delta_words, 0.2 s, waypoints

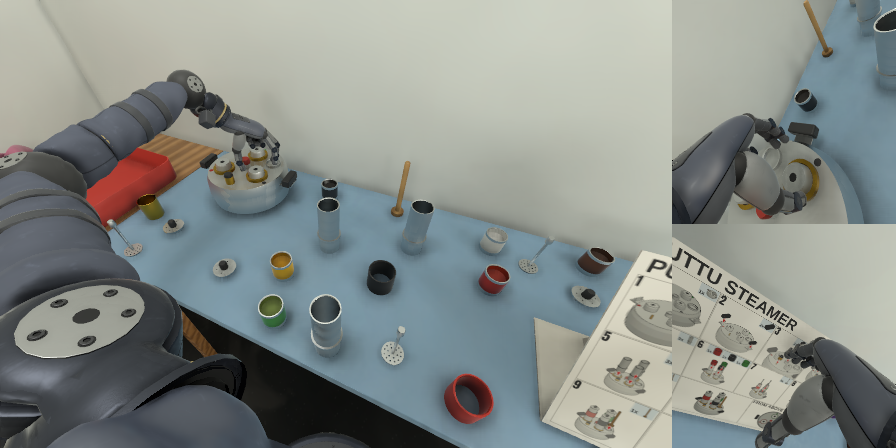R 558 295 17, 0 100 0, 57 0 82, 96, tips 15 -12 123, 21 106 124, 4 106 125, -13 107 122, -28 104 102. L -205 397 626, 1 100 0, -90 1 -43, 66, tips 15 -6 124, 24 -87 126, 7 -87 125, -10 -41 64, -22 -40 58. Base. Head 35 45. Camera 534, 0 71 71, 100 0 0

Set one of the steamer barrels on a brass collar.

R right 0t500500500 L right 36 up 25 near 17 ccw 3t500500500i500499500m500500500r500501501l500500501 B500500500
